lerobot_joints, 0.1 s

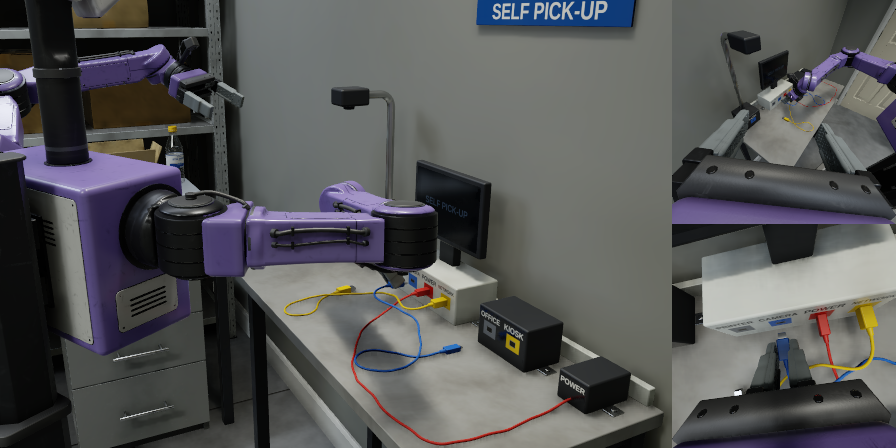R joints 90 57 82 111 -98 -95 -63, 572 -273 54, 49 -26 -83, -47 -88 0, 17. L joints 139 53 52 85 19 -77 124, 545 162 377, 10 -91 -39, -99 -6 -10, 94. Torso joints 661. Camera -506 -898 563, 78 55 -30, 58 -81 0
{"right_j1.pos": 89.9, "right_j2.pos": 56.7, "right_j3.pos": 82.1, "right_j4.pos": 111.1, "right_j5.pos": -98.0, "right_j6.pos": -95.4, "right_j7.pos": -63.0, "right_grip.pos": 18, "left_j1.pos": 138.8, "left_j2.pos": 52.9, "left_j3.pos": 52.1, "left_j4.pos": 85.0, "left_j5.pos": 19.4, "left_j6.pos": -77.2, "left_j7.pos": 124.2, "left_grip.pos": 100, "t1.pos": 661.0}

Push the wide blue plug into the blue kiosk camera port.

{"right_j1.pos": 89.9, "right_j2.pos": 56.9, "right_j3.pos": 82.1, "right_j4.pos": 110.9, "right_j5.pos": -98.1, "right_j6.pos": -95.2, "right_j7.pos": -63.3, "right_grip.pos": 0, "left_j1.pos": 138.8, "left_j2.pos": 52.9, "left_j3.pos": 52.1, "left_j4.pos": 85.0, "left_j5.pos": 19.4, "left_j6.pos": -77.2, "left_j7.pos": 124.2, "left_grip.pos": 100, "t1.pos": 661.0}
